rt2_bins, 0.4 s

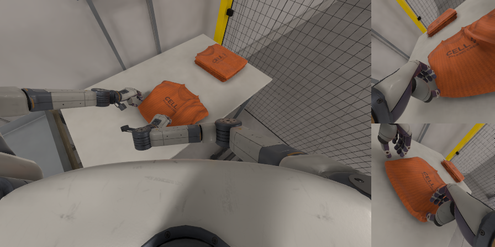R 409 134 904, 17 -6 -98, 94 -28 18, 30, tips 15 24 124, 21 69 125, 4 70 125, -13 70 122, -28 72 109. L 571 290 901, 14 -11 -98, -82 55 -18, 30, tips 15 -24 124, 21 -69 126, 4 -69 125, -12 -70 121, -28 -72 109. Base. Head 0 63. Camera 113 1 1515, 45 0 -89, 0 -100 0

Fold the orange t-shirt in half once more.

0 147 90 137 130 136 143 173 128 128 128 128 128 128 128 128 128 128 128 128 128 128 128 165 116 139 132 136 159 174 128 128 128 128 128 128 128 128 128 128 128 128 128 128 128 128 128 128 128 128
